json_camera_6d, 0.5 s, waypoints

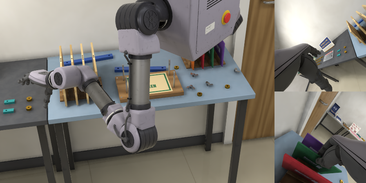R 359 -274 2274, 3 81 58, 99 -12 11, 0, tips 15 38 124, 21 53 126, 5 53 125, -11 40 64, -27 37 58. L -363 6 1651, -43 67 61, 56 72 -41, 96, tips 15 12 123, 26 -105 124, 5 -106 125, -16 -106 122, -40 -102 103. Base. Camera 1264, -3 -81 -59
{"right": {"position": [0.359, -0.274, 2.274], "rotation": [-0.163, -0.572, 0.804, 0.986, -0.121, 0.113], "gripper": 0.000, "thumb": [0.015, 0.038, 0.124], "index": [0.021, 0.053, 0.126], "middle": [0.005, 0.053, 0.125], "ring": [-0.011, 0.040, 0.064], "little": [-0.027, 0.037, 0.058]}, "left": {"position": [-0.363, 0.006, 1.651], "rotation": [0.711, -0.164, 0.684, 0.557, 0.724, -0.407], "gripper": 0.096, "thumb": [0.015, 0.012, 0.123], "index": [0.026, -0.105, 0.124], "middle": [0.005, -0.106, 0.125], "ring": [-0.016, -0.106, 0.122], "little": [-0.040, -0.102, 0.103]}, "base": [0.000, 0.000, 0.000]}

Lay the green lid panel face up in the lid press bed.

{"right": {"position": [0.358, -0.294, 2.259], "rotation": [-0.163, -0.572, 0.804, 0.986, -0.121, 0.114], "gripper": 0.000, "thumb": [0.018, 0.063, 0.113], "index": [0.020, 0.039, 0.120], "middle": [0.005, 0.045, 0.119], "ring": [-0.011, 0.040, 0.059], "little": [-0.027, 0.037, 0.054]}, "left": {"position": [-0.363, 0.006, 1.652], "rotation": [0.711, -0.164, 0.683, 0.557, 0.724, -0.407], "gripper": 0.096, "thumb": [0.015, 0.012, 0.123], "index": [0.026, -0.105, 0.124], "middle": [0.005, -0.106, 0.125], "ring": [-0.016, -0.106, 0.122], "little": [-0.040, -0.102, 0.103]}, "base": [0.000, 0.000, 0.000]}
